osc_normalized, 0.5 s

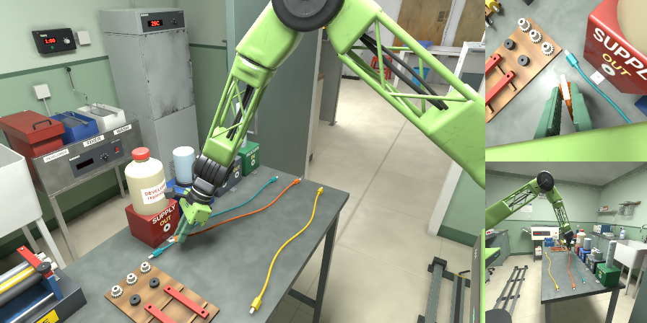R 867 281 52, 25 46 -85, 86 -50 -2, 17. Base. Camera 343 695 662, 50 -71 -49, -82 -57 -2

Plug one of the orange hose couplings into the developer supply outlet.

[0.002, -0.028, 0.000, 0.028, 0.023, -0.557, 1.00, 0.000, 0.000, 0.000]
